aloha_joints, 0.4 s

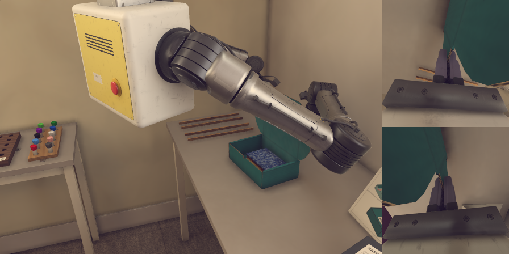R joints 43 43 -55 99 66 -80 -26, 516 -219 998, 8 27 -96, 94 -35 -2, 2. L joints 79 20 -105 69 101 -60 -56, 595 67 999, -7 -26 -96, -98 20 2, 2. Torso joints 501. Base. Camera -432 -817 1565, 54 72 -44, 78 -62 -6
[1.384, 0.342, -1.838, 1.212, 1.771, -1.052, -0.971, 0.02, 0.746, 0.757, -0.954, 1.734, 1.150, -1.395, -0.449, 0.02, 0.501, 0.000, 0.000, 0.000]

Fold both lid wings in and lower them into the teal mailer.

[1.449, 0.413, -1.951, 1.463, 1.541, -0.851, -0.152, 0.00, 0.651, 0.745, -0.907, 1.895, 0.893, -1.433, 0.215, 0.00, 0.500, 0.000, 0.000, 0.000]
